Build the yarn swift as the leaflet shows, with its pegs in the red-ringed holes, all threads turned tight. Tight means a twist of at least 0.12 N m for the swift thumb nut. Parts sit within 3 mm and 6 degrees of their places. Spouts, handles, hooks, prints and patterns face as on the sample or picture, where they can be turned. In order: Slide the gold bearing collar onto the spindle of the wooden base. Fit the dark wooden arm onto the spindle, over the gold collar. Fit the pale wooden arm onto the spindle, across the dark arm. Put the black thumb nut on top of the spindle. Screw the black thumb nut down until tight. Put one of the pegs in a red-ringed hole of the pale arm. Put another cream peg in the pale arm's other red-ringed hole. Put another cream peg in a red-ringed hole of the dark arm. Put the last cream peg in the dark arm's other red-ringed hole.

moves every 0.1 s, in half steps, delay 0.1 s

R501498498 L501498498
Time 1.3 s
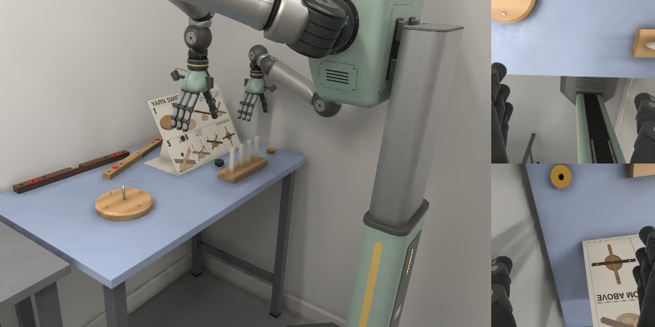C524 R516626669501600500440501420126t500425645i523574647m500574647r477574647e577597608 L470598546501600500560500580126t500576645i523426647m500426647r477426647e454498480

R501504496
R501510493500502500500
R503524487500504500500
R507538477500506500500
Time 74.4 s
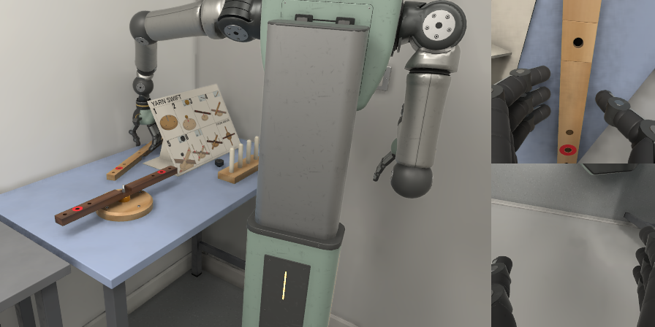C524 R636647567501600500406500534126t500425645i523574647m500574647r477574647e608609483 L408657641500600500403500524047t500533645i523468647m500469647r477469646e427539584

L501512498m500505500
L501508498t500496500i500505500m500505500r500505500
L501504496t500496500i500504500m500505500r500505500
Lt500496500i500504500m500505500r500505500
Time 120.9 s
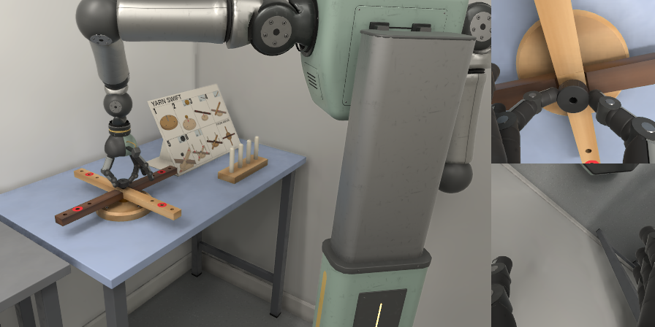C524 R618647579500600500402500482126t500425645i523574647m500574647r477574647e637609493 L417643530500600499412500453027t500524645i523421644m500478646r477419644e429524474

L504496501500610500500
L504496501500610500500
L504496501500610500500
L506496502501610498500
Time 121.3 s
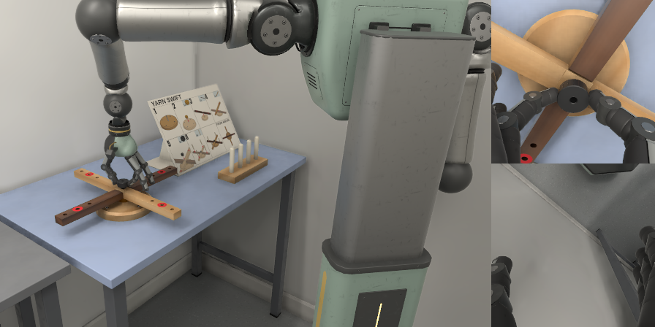C524 R618647579500600501402501482126t500425645i523574647m500574647r477574647e637609493 L417643530500600499403500524027t500524645i523422645m500479646r477420644e429524474

L506496502501610498500
L507496501502610501500
L507496501502610501500
L507496501500610500500
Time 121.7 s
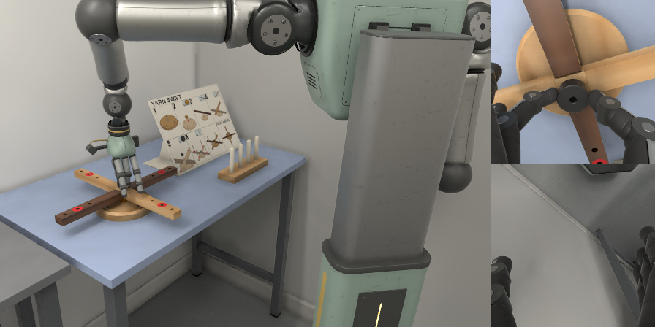C524 R618647579500600501402501482126t500425645i523574647m500574647r477574647e637609493 L416643530500600500462500592027t500524645i523422645m500478646r477420644e429524474

L507496501500610500500t500488496m500517494
L506496500500610500500t500496499m500506498
L507496498500610500500t500501500m500501500
L507496498500608500500m500501500
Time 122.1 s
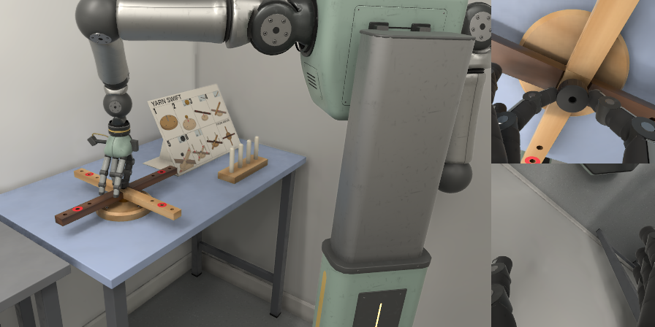C524 R618647579500600500402500482126t500425645i523574647m500574647r477574647e637609493 L417643531500600500542500591029t500523645i523422645m500477647r477420644e429524474

L504496498500594500500t500502500m500501500
L503498500500518500500t500502500m500501499
L501498498500436500500t500504500m500499499
L501498498500398500500t500505500i500492496m500497499r500493496
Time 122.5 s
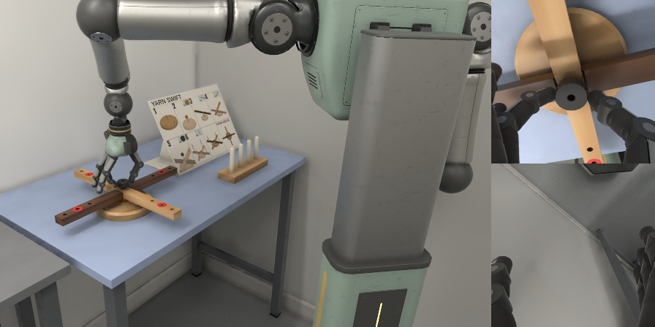C524 R619647579500600501402500482126t500425645i523574647m500574647r477574647e637609493 L417643531500600500576500564033t500525645i523422645m500475647r477420644e429524474

L503498497500390500500i500486492m500497499r500487492
L503498497500388500500i500484491r500483489
L501496498500390500500i500487491m500499500r500487491
L501498498500390500500i500488491r500490492
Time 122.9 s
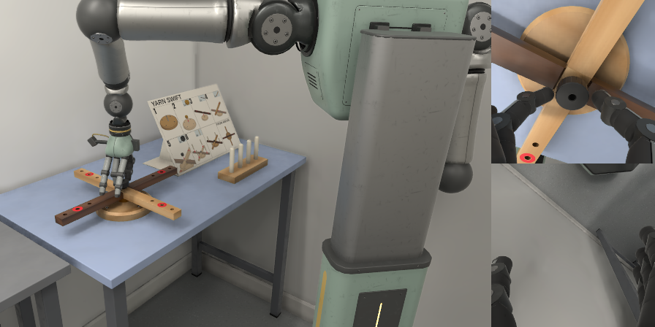C524 R619647579500600500402500482126t500425645i523574647m500574647r477574647e637609493 L417643531500600500497500600040t500529645i523407637m500472646r477406636e429524474

L501498498500390500500i500495496r500494495
L503498497500390500500i500492493r500496496
L503498497500388500500i500496496r500497498
L504498498500390500500i500497497
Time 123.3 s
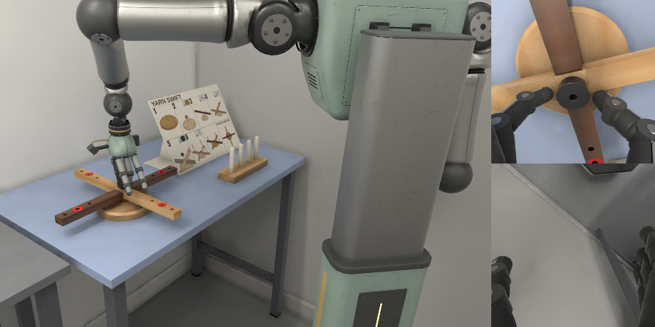C524 R618647579500600500402500482126t500425645i523574647m500574647r477574647e637609493 L417643531500600500424501565041t500530645i523400631m500471646r477399630e429524474

L501498498500390500500i500497497
L501498498500390500500i500497498
L501496498500390500500
L504496498500390500500i500497497
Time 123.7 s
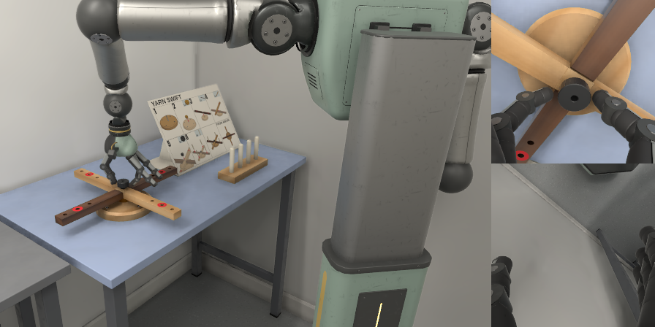C524 R618647579500600500402500482126t500425645i523574647m500574647r477574647e637609493 L417643531500600500401500488041t500530645i523399631m500471646r477397629e429524474

L504498498500390500500i500499499
L501498498500390500500i500499499
L501498498500392500500
L501498498502392501500
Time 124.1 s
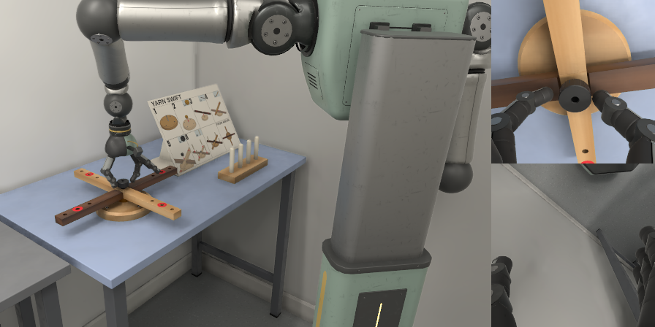C524 R618647579500600500402500482126t500425645i523574647m500574647r477574647e637609493 L417643531500600500434500425041t500530645i523398629m500471646r477397629e429524474

L503498497502390501500
L503496497500390500500
L503496500500390500500
L503498500500390500500
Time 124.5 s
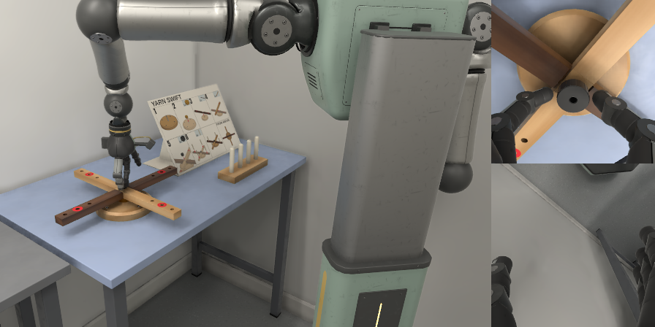C524 R618647579500600500402500482126t500425645i523574647m500574647r477574647e637609493 L417643531500600500521500402041t500530645i523397629m500471646r477397629e429524474

L503498497501390498500t500499500m500501500
L503498497501392498500t500495500m500504500
L501498498500398500500m500508500
L503498500502438501500t500495500m500504500
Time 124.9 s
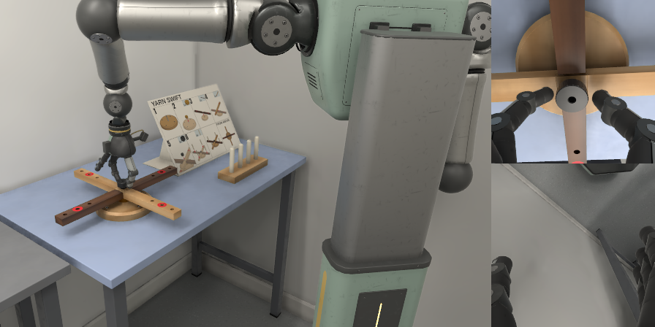C524 R618647579500600500402500482126t500425645i523574647m500574647r477574647e637609493 L417643530501600500586499449037t500528645i523397629m500473646r477397629e429524474

L503498500502478501500t500495500m500504500
Lt500495500m500499500
Lt500497499i500501501m500505499
L503496497500508500500t500492497i500505504m500515495r500503503
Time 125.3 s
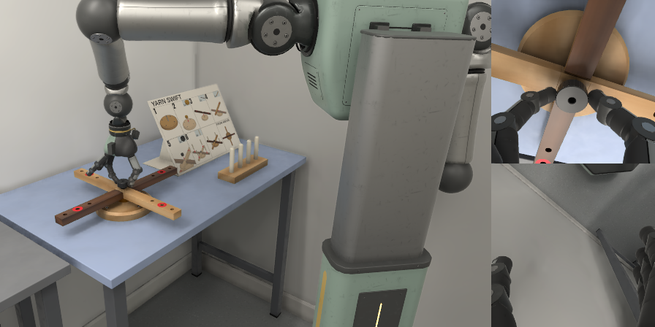C524 R618647579500600500402500482126t500425645i523574647m500574647r477574647e637609493 L417643531500600500594500466031t500524645i523397629m500475647r477397629e429524474

L501498498500546500500t500487495i500506505m500524491r500506505
L501498498499588502500t500486495i500506505m500525491r500506505
L503496497499608502500t500485495i500506505r500506505
L503496497500610500500i500506505r500506505
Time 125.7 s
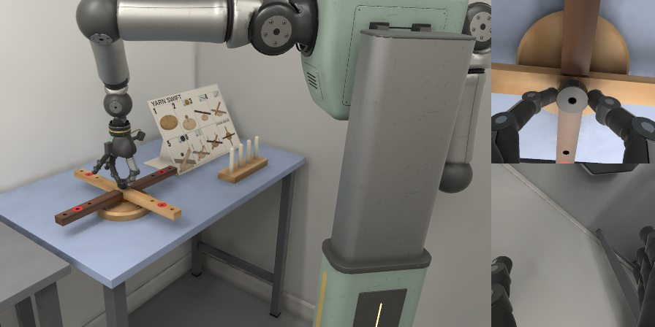C524 R618647579500600500402500482126t500425645i523574647m500574647r477574647e637609493 L417643531500600500570500429027t500523644i523403634m500478646r477403634e429524474

L501496498500608500500i500507505r500506505
L503496500500610500500i500507504r500506504
L503496500500612500500
L503496500500610500500i500506504r500503502
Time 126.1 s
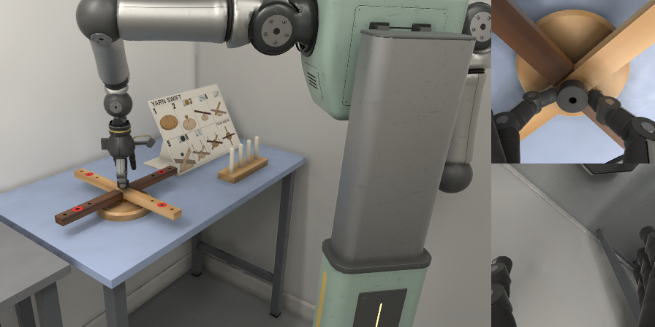C524 R618647579500600501402500482126t500425645i523574647m500574647r477574647e637609493 L417643530500600500505500400027t500523645i523410639m500478646r477409638e429524474

L503496500500608500500i500507504r500505503
L503496500502610501500
L502496501502610501500i500503501r500503502
L503496503500610500500i500502501r500502501
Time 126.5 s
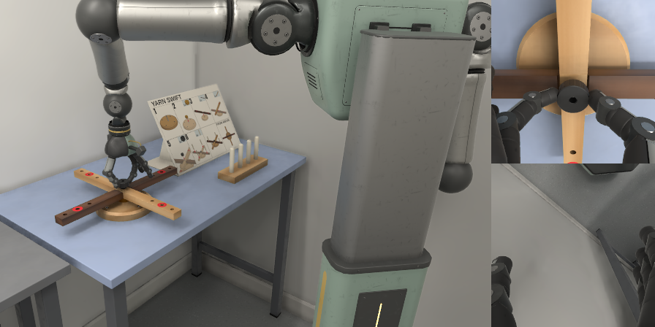C524 R618647579500600500402500482126t500425645i523574647m500574647r477574647e637609493 L417643530500600500423500436027t500523645i523418644m500478646r477414642e429523474

L504496501500610500500i500503501r500502501
L504496501502612501500
L504496501502612501500
L506496502500610500500i500501500r500502501
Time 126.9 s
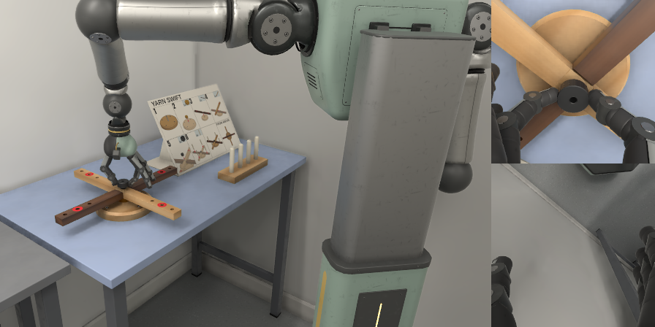C524 R618647579500600500402501482126t500425645i523574647m500574647r477574647e637609493 L417643530500600500400500504027t500524645i523421645m500479646r477416643e429523474

L506496502500610500500
L506496502500610500500
L507496501500610500500
L507496501500608500500
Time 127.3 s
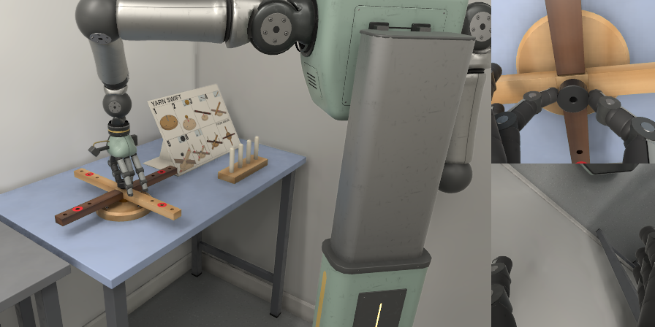C524 R618647579500600501402501482126t500425645i523574647m500574647r477574647e637609493 L416643530500600499436500577027t500523645i523422645m500478646r477418644e429524474

L507496501500612500500
L500496497500480500500
hold
hold
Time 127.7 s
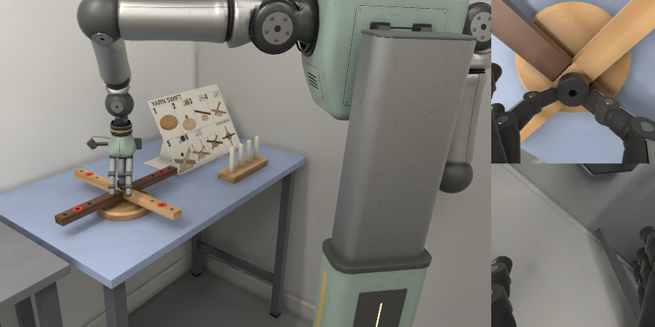C524 R619647579500600500402500482126t500425645i523574647m500574647r477574647e637609493 L418643531501600500469501595026t500522645i523422645m500479646r477418644e429524475

L494498495500494503500
hold
hold
L492498494499504502500
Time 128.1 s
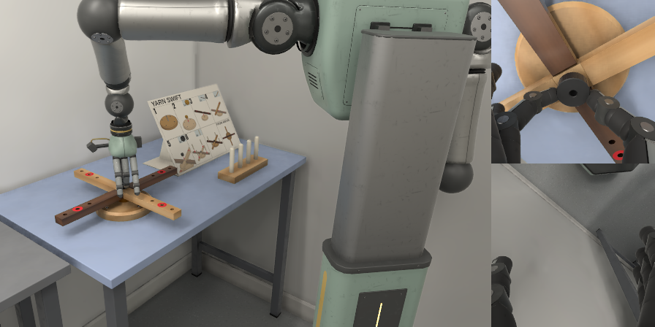C524 R619647579500600500402500482126t500425645i523574647m500574647r477574647e637609493 L418643531501600500464500593026t500522645i523422645m500479646r477418644e429524475

L492498494499510502500
L492496494499514502500
L492496494500514503500
L492498494500514503500
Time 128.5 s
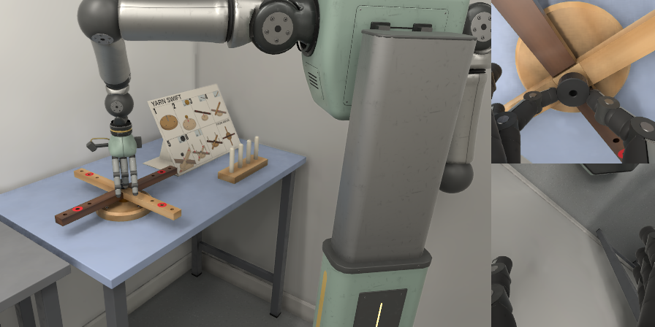C524 R619647579500600500402500482126t500425645i523574647m500574647r477574647e637609493 L418643531501600500472501596026t500522644i523422645m500479646r477418644e429524474

L491498495500514503500
L491496495499516502500
L491496495499514502500
L491498495500510503500
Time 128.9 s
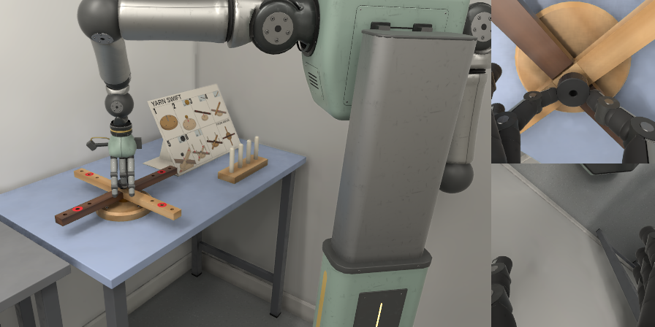C524 R619647579500600500402500482126t500425645i523574647m500574647r477574647e637609493 L418643531501600500482501598026t500522645i523422645m500479646r477418644e429524474

L491498495500506503500
L491496495500506503500
hold
L493498496499504502500
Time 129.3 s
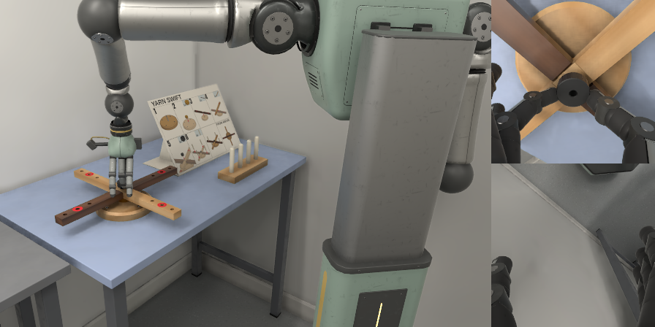C524 R619647579500600500402500482126t500425645i523574647m500574647r477574647e637609493 L418643531501600500489500599026t500522645i523422645m500479646r477418644e429524474

L493498496499506502500
L493496496500506503500
L493496496500504503500
L491498498500504503500
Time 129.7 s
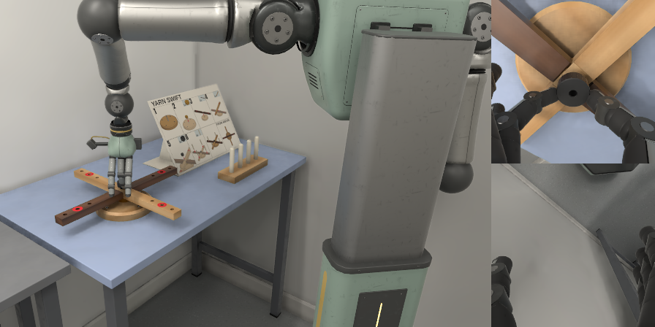C524 R619647579500600500402500482126t500425645i523574647m500574647r477574647e637609493 L418643531501600499493501600026t500522644i523422645m500479646r477418644e429524474

L491498498502504501500
L491496498502504501500
L491496498500506503500
L491498498500506503500
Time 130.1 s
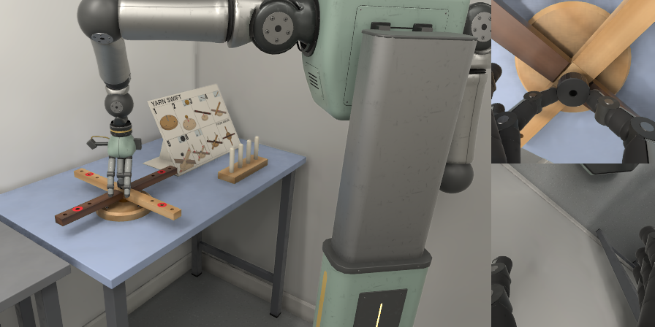C524 R619647579500600500402500482126t500425645i523574647m500574647r477574647e637609493 L418643531501600500497500600026t500522644i523422645m500479646r477418644e429524474

L491498498500506503500
hold
L491496498499504502500
L491496498500506500500
